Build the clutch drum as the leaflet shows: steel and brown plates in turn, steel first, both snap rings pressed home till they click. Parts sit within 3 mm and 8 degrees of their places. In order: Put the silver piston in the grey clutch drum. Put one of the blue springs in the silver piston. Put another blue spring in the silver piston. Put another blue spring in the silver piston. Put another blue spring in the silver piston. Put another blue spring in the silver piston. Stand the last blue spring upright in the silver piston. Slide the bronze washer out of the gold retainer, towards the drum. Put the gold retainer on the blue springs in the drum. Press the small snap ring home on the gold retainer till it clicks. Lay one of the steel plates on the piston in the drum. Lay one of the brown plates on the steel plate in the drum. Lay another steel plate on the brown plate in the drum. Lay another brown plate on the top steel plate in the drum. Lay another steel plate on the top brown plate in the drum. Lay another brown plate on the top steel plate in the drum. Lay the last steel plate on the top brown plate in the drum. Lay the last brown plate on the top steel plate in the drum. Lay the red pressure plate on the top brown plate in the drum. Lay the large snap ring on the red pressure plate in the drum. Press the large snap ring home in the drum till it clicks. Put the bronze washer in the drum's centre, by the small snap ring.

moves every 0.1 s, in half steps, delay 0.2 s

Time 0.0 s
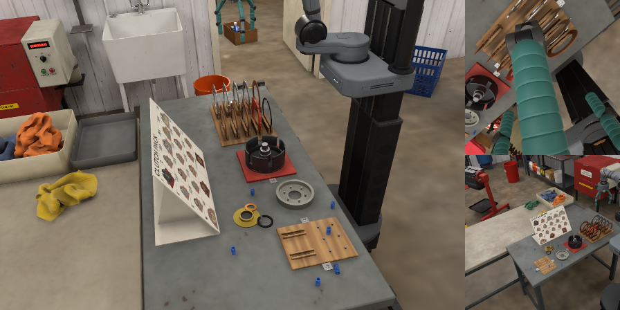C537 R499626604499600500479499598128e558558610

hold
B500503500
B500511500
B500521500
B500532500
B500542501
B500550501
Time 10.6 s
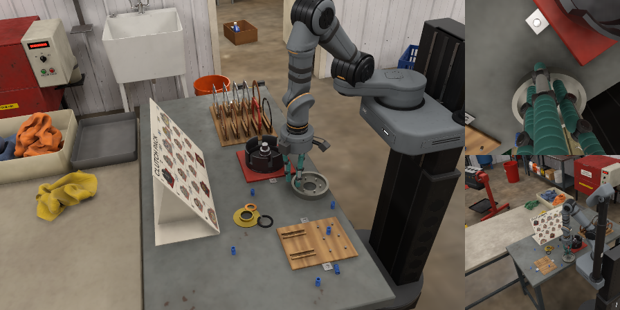C537 R541710489500600500473500596029e548578495

hold
hold
R500500500500500500480
hold
hold
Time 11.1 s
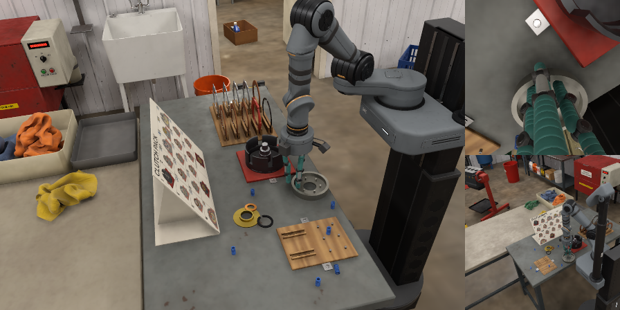C537 R541711489500600500473500596029e548579495

hold
hold
hold
hold
hold
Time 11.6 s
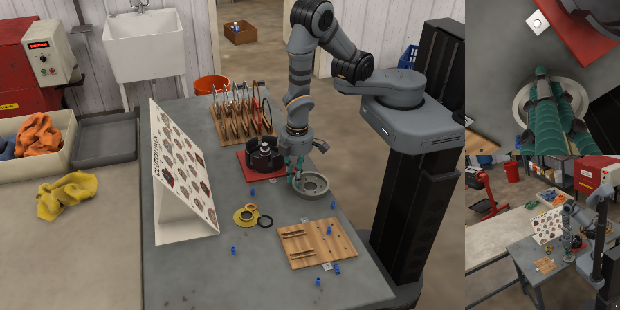C537 R541711489500600500473500596018e548579495

hold
hold
R498484502
R498470502
R498464502
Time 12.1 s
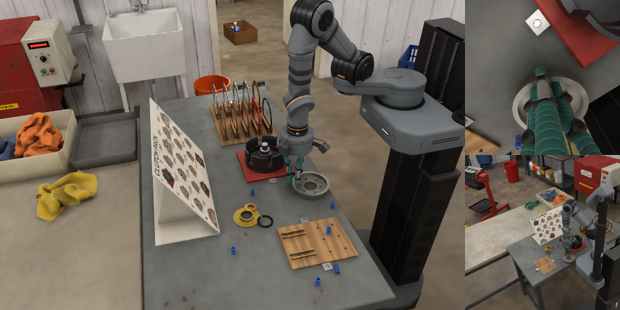C537 R541711489500600500473500596017e548579494

R500464502e519470510
R501464504e529474520
R489452514502502500500e539472542
R465426534500504500500e549464583
R447414555e544468600
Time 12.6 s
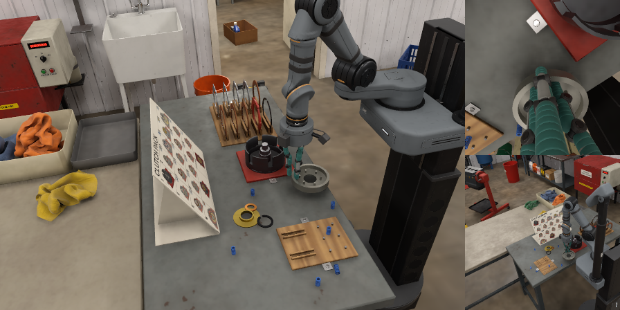C537 R540702489500600500473500596017e552571497

R432424571498504500500e524482588
R420446580498504500500e500496573
R413464585500504500500
R412482587500504500500
R417508586500504502500
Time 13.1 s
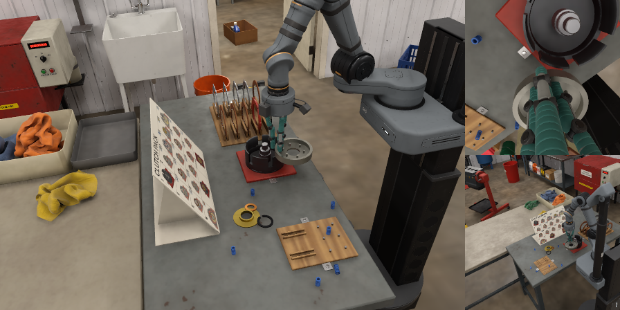C537 R525683505500600500476500597017e560564519

R432534571
R460554541502502502500
R483554515
R496530499
R502508498
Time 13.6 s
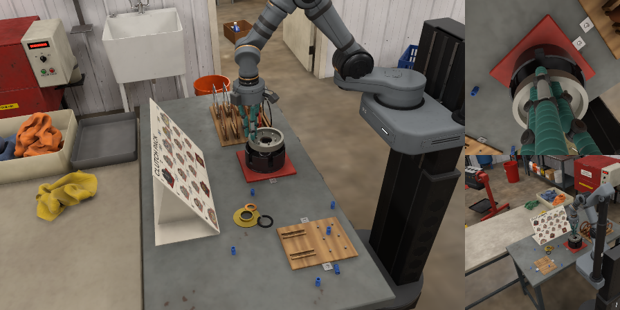C537 R506687525500600500479500598017e547571529

hold
R502498498498500498500
R500498498
hold
R502500500498500491500
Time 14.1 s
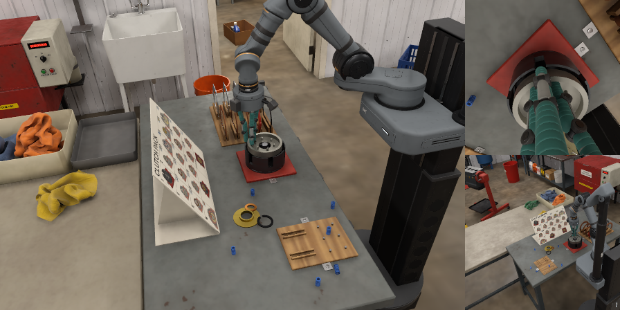C537 R505692525499600500479500598017e544573529

R504504499494502478500
R504510499491502472500
R500512498493502482500
R500508500
R500502502500500500500
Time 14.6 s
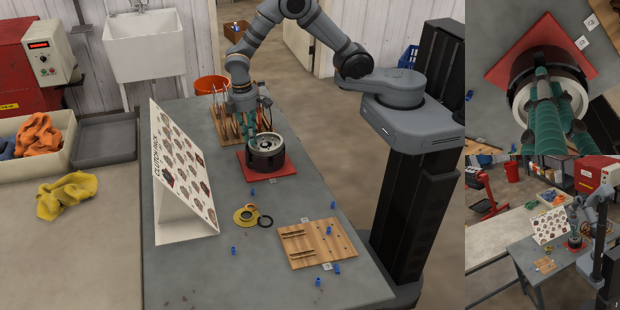C537 R506693525513599496481506598017e538579530

R498502502
R496506501503500507500
R498510500504500513500
R504508499505500515500
R504506501505500515500
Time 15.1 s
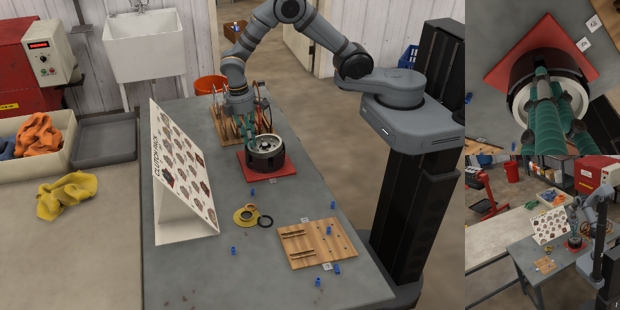C537 R505695525512599496481506598017e537580531

R502508500504500511500
R500508500501500504500
R500510500
R502510500
R500510500
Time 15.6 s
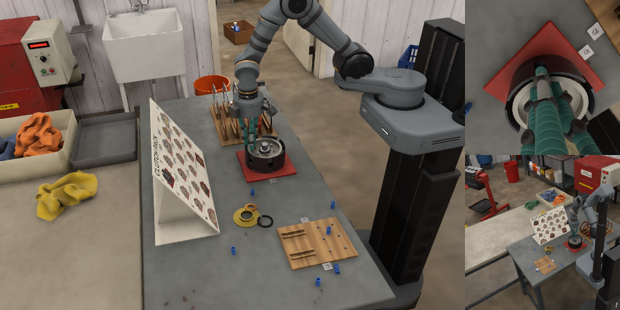C537 R505698525500600500481500598017e540577529

R500508500
R500508500
R502508500
R502510500
R500510500
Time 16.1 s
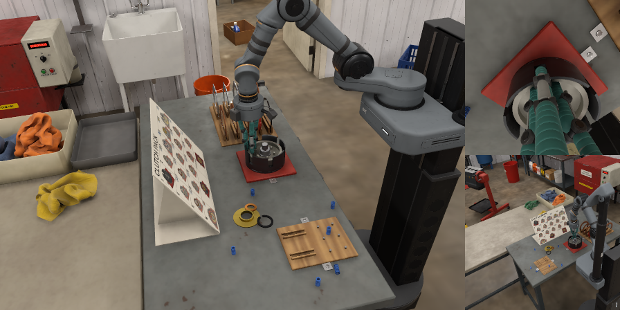C537 R505701525500600500481500598017e538579529

R500510500
R502508500
R502506500
hold
hold
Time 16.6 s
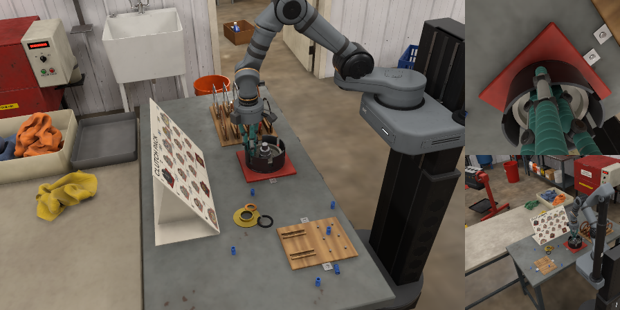C537 R505704525500600500481500598017e537581529

R500504500500500498510
hold
R500504500
hold
R500498500
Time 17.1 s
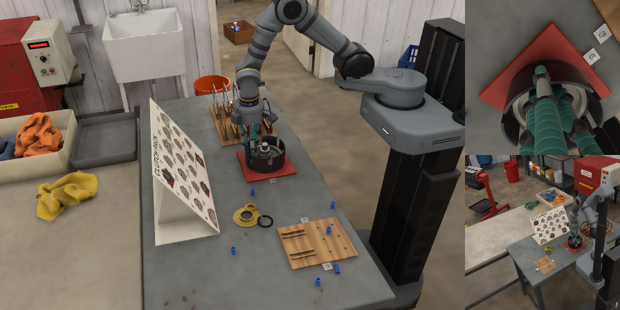C537 R505704525500600500481499598024e537581528

R500480500
R498460500
R500444500
R501436494
R499438473
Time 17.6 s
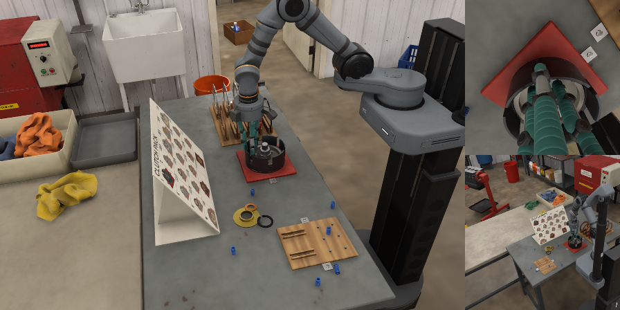C537 R505700525500600500481500598027e539578529

R498452447500500500503
R498476414
R498500392500500500503
R500516384
R499526386
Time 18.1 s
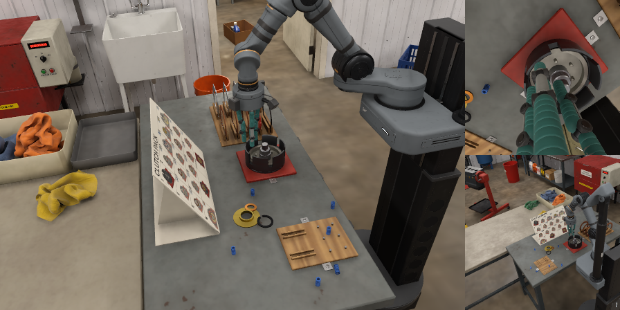C537 R505686514499600500481500598030e547571523

R500538392
R499548406500500500500
R499554439
R500550469
R498528491
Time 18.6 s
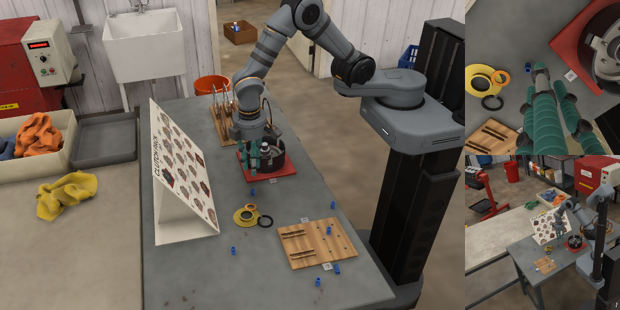C537 R505695485500600501481499598031e541578501

R498510500
hold
hold
hold
R500518500500500500495
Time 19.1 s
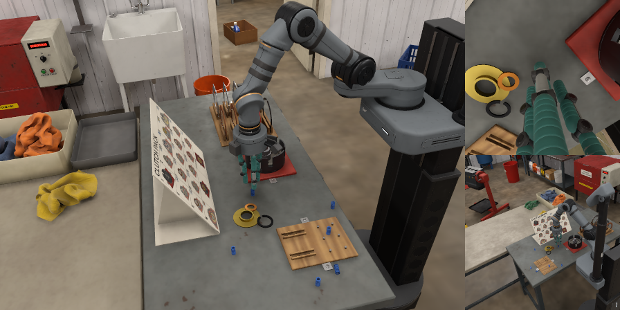C537 R505702480500600500481500598031e538582497

R500534500
R498538498
R498530500
R500520500
R500512500
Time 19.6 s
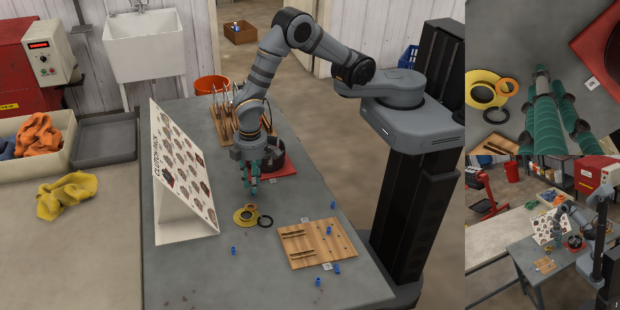C537 R505708480500600500481500598026e535587495

hold
hold
hold
R500500500500500500482
hold
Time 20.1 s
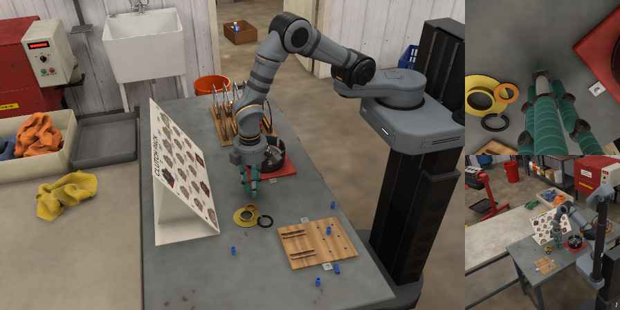C537 R504711480500600500481500598026e534588495

hold
hold
hold
hold
hold
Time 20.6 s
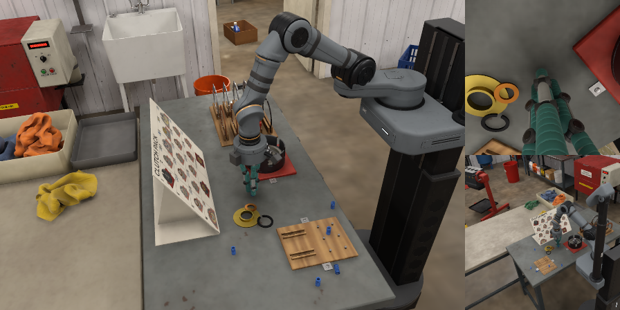C537 R504711480500600500481500598011e534588495

hold
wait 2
R506466513
R511432529
R521416551
R530418569500498498500
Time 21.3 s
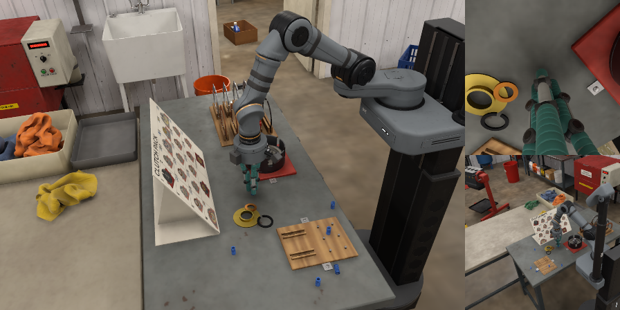C537 R505708481500600500481500598011e535586496

R534422580
R535428584
R538434591500500498500
R539444595e562464579
R542464600
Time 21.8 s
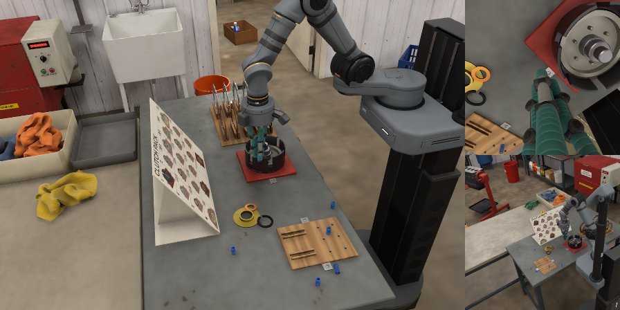C537 R512686499499600500480500598011e550569513

R542490600
R530538577500500498500
R517578548
R508584522
R503566507
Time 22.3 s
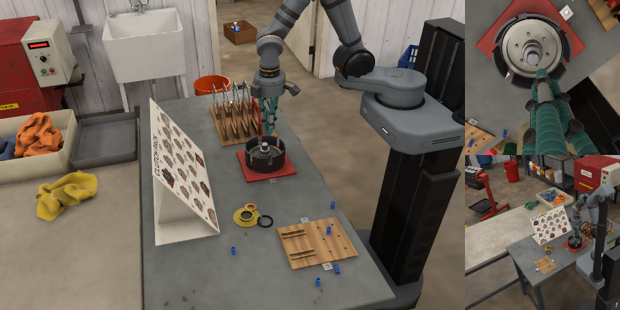C537 R523681524500600499480501598011e561563531

R502536500
R502514498
hold
R498500500500498500500
hold
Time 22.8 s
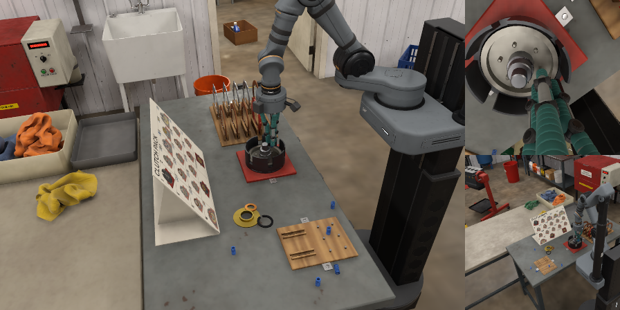C537 R524696527500600500480500598011e550570531

hold
R502510500
R502520500
R500520500
R498516500
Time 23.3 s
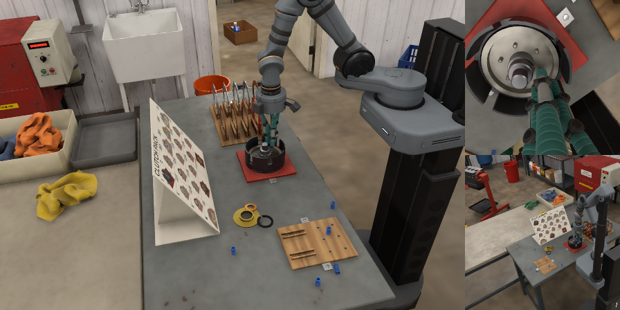C537 R524697527500600500479500598011e550570531

R500514500
R500514498
R500514500
R500514500
hold
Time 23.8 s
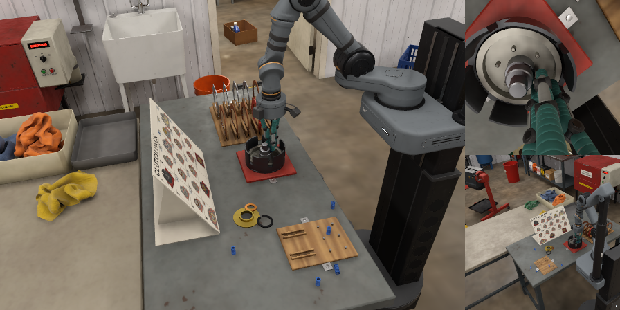C537 R524702527500600500479500598011e546573530

R500502500
hold
hold
R500500500500500500510
R500500500500500500508
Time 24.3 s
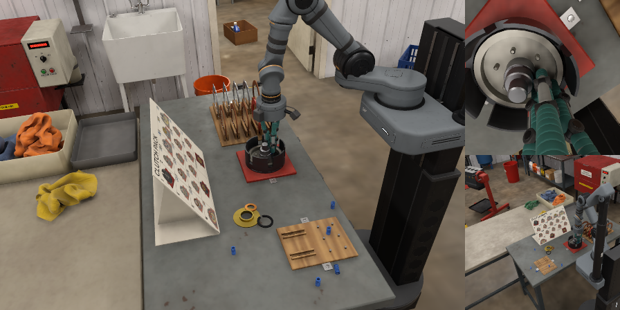C537 R524703527500600500479500598011e544574530

hold
hold
R500488500
R500468500
R503444496
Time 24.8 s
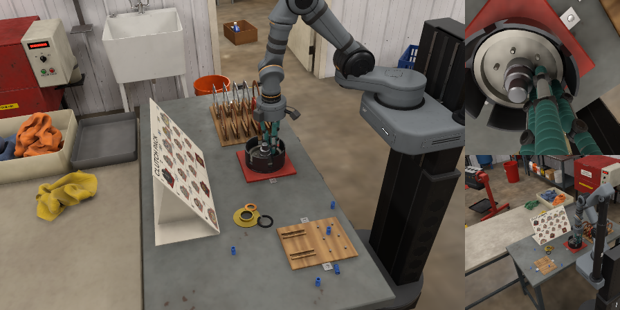C537 R524703527500600500479500598019e544574530

R508420489
R523420464500500500504
R548440428
R565470402502500498506e556478454
R571496391e536492452
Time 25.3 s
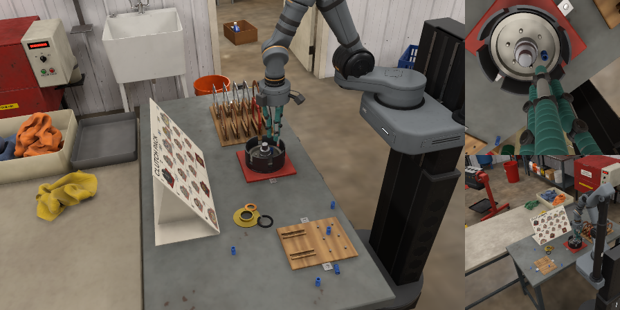C537 R527686522499600500479500598022e559564530

R573512392e522504449
R573522394e515512444
R571528391498500498505e512520437
R571534391e513526431
R573540394496500497503e513528419
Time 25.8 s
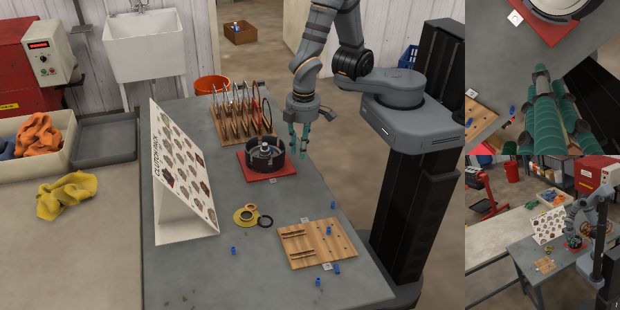C537 R546687493499600501479499598027e569562516

R573544396e515530409
R560546408498500500500
R546548431
R530538459
R514520480
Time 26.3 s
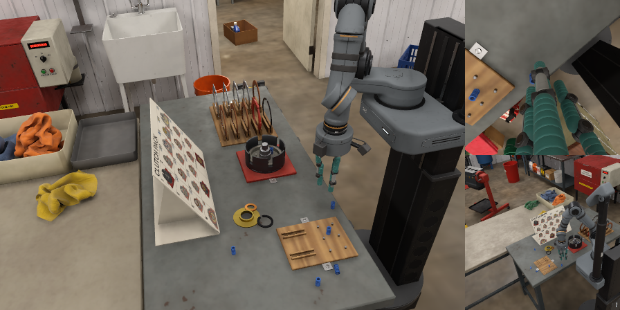C537 R564698466499600501479499598032e573570492

hold
hold
R502500500
hold
hold
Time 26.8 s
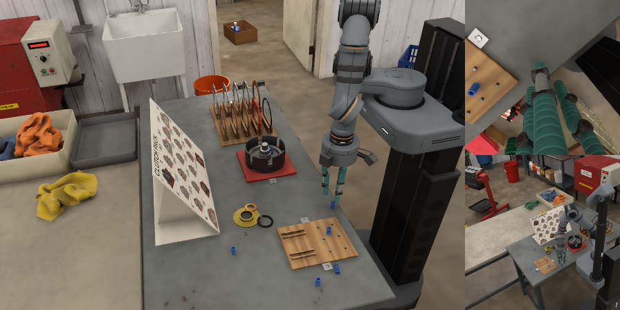C537 R567701462500600500479500598032e574574485

R500518498500500500494
R499536496
R499540494
R501532496
R500520498
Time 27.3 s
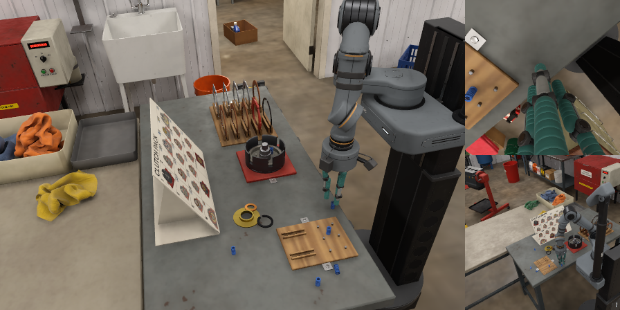C537 R567707461500600500479500598026e573577482

R500510500
R500504500
hold
hold
R500500500500500500482
hold
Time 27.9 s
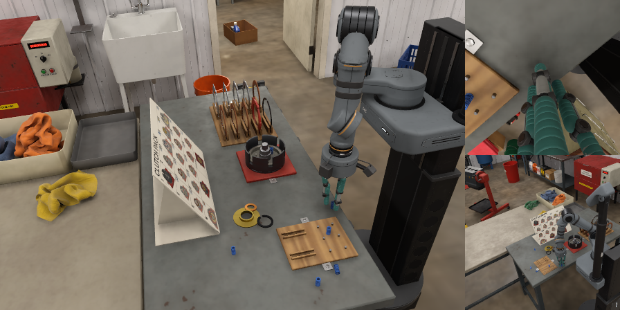C537 R567711461500600500479500598026e573581479

hold
hold
hold
hold
hold
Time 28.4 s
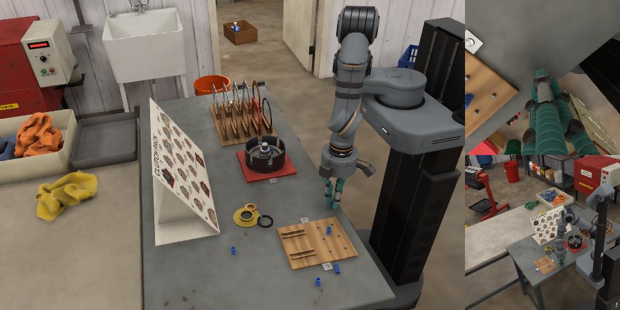C537 R567711461500600500479500598011e573581479

hold
R487468514
R472438531
R453430552
R440434570
R431438576500500498500
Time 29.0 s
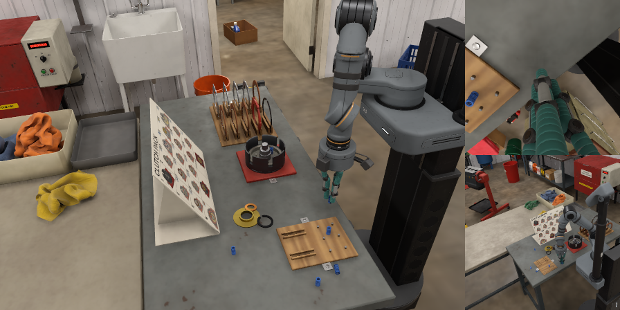C537 R564704464500600500479500598011e572576485

R426444578
R426450582
R425452584
R423456583
R421460583
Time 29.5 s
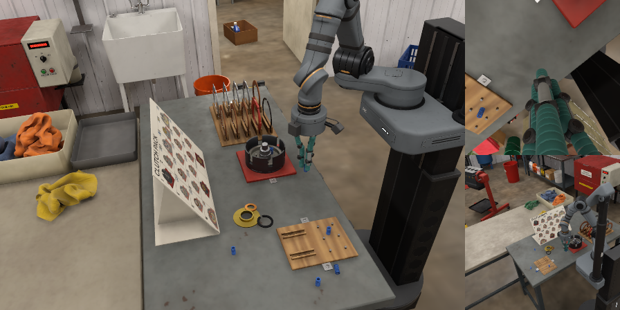C537 R545687484500600499479501598011e568566510

R421466585
R420476587
R418492588
R421510585
R436546569500500502500
